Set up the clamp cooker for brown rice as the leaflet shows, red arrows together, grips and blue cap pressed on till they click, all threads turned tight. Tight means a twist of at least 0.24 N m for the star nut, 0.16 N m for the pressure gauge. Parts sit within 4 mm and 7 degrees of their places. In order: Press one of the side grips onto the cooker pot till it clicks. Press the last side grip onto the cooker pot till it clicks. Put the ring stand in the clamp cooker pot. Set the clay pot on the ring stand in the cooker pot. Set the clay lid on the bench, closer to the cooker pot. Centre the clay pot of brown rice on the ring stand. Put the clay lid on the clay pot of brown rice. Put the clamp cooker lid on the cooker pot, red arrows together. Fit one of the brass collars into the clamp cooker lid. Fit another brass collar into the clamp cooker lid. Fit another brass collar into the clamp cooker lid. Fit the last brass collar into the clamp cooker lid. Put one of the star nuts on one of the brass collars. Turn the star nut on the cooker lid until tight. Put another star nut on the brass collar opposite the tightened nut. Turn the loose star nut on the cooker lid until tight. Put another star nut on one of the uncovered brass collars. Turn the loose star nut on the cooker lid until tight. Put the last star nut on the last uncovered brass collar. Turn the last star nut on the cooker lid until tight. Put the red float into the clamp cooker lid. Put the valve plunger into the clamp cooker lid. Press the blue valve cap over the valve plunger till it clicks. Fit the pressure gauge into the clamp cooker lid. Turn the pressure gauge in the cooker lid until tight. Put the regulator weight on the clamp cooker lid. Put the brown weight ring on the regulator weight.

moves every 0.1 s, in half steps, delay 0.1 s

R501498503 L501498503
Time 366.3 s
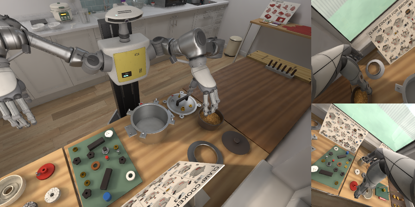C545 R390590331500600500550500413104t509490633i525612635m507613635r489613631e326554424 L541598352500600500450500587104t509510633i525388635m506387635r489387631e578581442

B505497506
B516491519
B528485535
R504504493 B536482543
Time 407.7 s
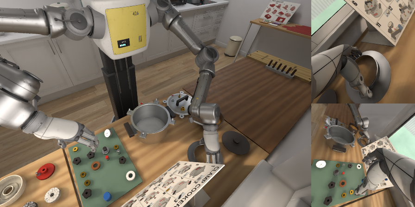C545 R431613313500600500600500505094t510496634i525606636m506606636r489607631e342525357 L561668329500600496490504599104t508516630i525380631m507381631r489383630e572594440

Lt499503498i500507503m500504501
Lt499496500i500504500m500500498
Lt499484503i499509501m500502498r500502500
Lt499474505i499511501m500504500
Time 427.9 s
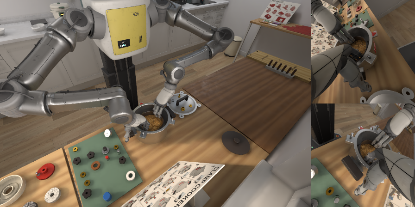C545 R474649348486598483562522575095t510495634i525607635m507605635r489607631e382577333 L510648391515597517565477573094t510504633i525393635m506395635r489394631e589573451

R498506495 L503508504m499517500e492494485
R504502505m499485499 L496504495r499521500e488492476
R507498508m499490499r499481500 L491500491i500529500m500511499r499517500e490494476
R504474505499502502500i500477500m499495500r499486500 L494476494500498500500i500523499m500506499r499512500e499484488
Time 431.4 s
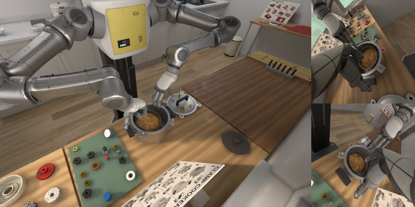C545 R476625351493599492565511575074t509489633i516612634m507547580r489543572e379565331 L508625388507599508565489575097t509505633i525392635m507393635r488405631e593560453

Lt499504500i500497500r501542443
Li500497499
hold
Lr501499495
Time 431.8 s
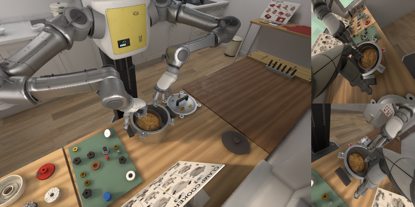C545 R476625351493599492565511575074t509489633i516612634m507547580r489543572e379565331 L508625388507599508565489575104t509510633i525388635m507388636r489457574e593560453

hold
hold
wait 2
R488486493500506500500 L515490497499496502500
R474474481501514498500t501504501i500494501 L535486489499490502500t501495501i500503501m500501500
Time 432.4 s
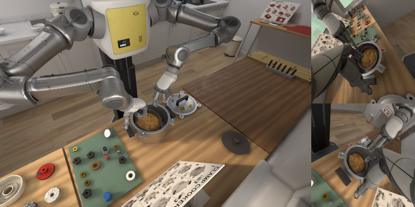C545 R476624351493599492565511575074t509489633i516612634m507547580r489543572e378564331 L508625388507599508565489575104t509510633i525387635m507388635r490456571e593559454

R453470464504524497500t501508501i500491501 L563494479499482502500t501492501i500507501m500505500
R436476450504532497500t502510501i500489501 L586510471499476502500t502489501i500510501m500508500e515490540
R425480440504538497500t502511500i500490500 L600518465497472501500t502489500i500510500m500510500e514494542
R420480437502540496500t502510500i500489498 L604522462496470500500t502489500i500509499m500511500
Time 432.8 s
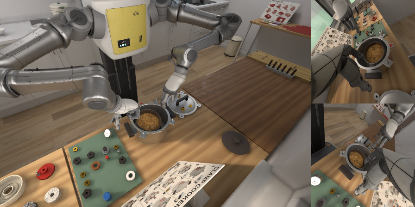C545 R465619342494600495578508562059t510499634i516601635m507547580r489543572e362553337 L522625382504600508554491584089t510500634i525397636m507394635r490456571e596557462

R421478435502542496500t502510497i500489494 L604526462496470500500t502490500i500509499m500511500
R423478436502542496500t502510493i500490491 L604528462497470501500t502490500i500510500m500511500
R422480438503540495500t502510490i500491490 L603530464497470501500t502489500i500510500m500511500
R420480437500540496500t503510491i501491494 L603530464496470500500t502489500i500511500m500511500
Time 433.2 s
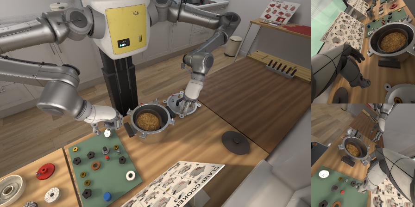C545 R449615328496600498593504536038t513513630i516586628m507547580r489543572e348538348 L544630374502600507535493593063t512487634i525409635m507408635r490456571e598559468

R424480439500538496500t502510494 L603532464494470499500i500510500m500511500
R430482445500536496500t501509498 L601532463494470499500t500494499i500504500m500504499r500500499
R447494458499528497500t501504500 L601532463496470498500t500502500m500501500r499500500e495520493
R467506476500516500500t499499503i501494498m500500499r500500499 L601532463496470498500t500501500i500501500m500502500e493518487
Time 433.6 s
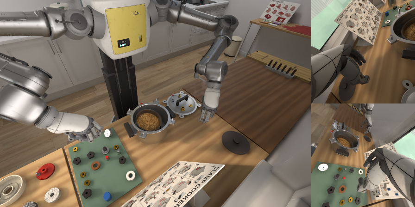C545 R434612316500600500600500510023t515524622i517579624m507547580r489543572e342526356 L565637365500600505514495599043t514477634i525419635m507418635r490456571e597564469

R484508492500508500500t499493502i500498500m499500500 L602532461496470498500t500494499i500505499m500505499r500500499
Rt500497499i500498500m499500500 L601532463495470497500t501480496i499511498m500510497r500500497
Rt500500498m500500501 L601532463495470497500t500501500i501500500m500501500r501500500
R500498504t501503498 L600532465495470497500t499506501i501497501m500497501r500500501
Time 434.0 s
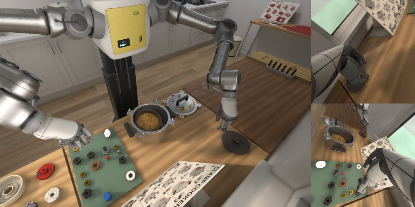C545 R431613313500600500600500504025t515520623i517576623m506547580r489543571e342525357 L586644357499600503493497600026t516468632i525426634m507425633r489456569e595568465

Rt501504499 L597530463495470497500t498511502m500495502
Rt500506499i500495499m500500499 L588530467496472498500
Rt501512497i502488496m500500497r500501497 L565530476496480498500
Rt500502500i500501500m500500499r500500501 L537526486497488496500
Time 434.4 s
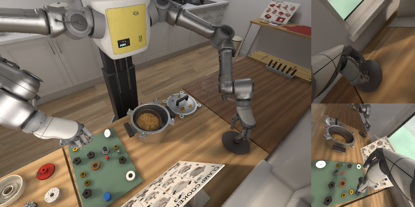C545 R431613313500600500600500504019t516525622i518573623m507547580r489543571e342525357 L606651349499600501473499596041t514478634i526421635m507420635r489456571e591574457

Rm500500501r500500501 L515516497e490512481
L502506501e495502488
hold
hold
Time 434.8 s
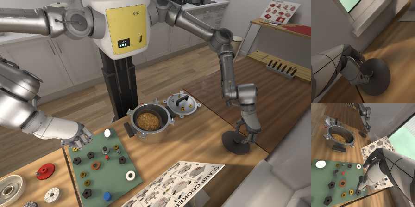C545 R431613314500600500600500504019t516526622i517576623m507547580r489543571e342525357 L609654348500600500470500595042t514478634i526421635m507420635r489456571e590575456

R501498503
hold
L500510504
L500530504
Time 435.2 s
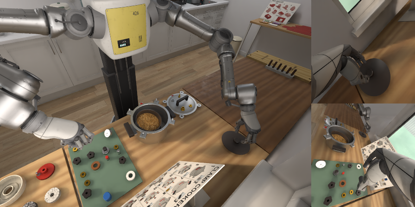C545 R431613313500600500600500504019t516526622i517576623m507547580r489543571e342525357 L609654348500600500470500595042t514478634i526421635m507420635r489456571e590576456

L500546504
L500550504t500494499i499503499m500503499
L498538504t500499500i500502500m500501500
Lt500497500i500502500m500502500
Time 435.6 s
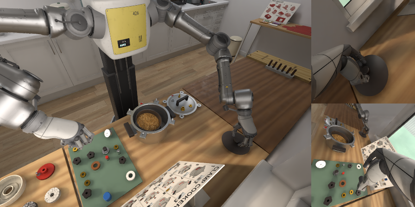C545 R431613313500600500600500504019t516526622i517576623m507547580r489543571e342525357 L609663348500600501470500595038t514476633i526422635m507422635r489456571e587580454

Lt500490499i500505500m500505499r500500498
L500500504t501483497i499508499m500508498r500500497
Lt501481495i499510498m500509497r500500497
Lt501484495i499508498m500507498r500500497
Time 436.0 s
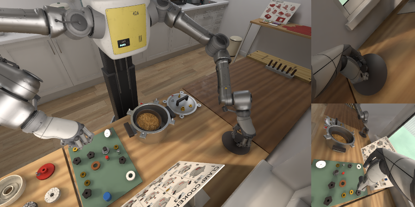C545 R431613314500600500600500504019t516526622i517576623m507547580r489543571e342525357 L609664348500600500470500595023t516467633i525428635m507428634r489456568e587582454

Lt501484495i499509498m500508498r500500497
Lt501484495r500500497
Lt501484495r500499497
Lt501483495i499509498r500499497
Lt501483495r500499497
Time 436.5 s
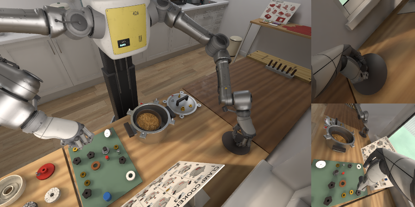C545 R431613313500600500600500504019t516526622i517576623m507547580r489543571e342525357 L609664348501600500470500595023t516468633i525429635m507429634r489456564e587582454

L496488503t501483495r500499497
L495468502t501483495
L478448507499502502500t501483495m499508498r500499498
L448436513499508502500t501483495r500499499
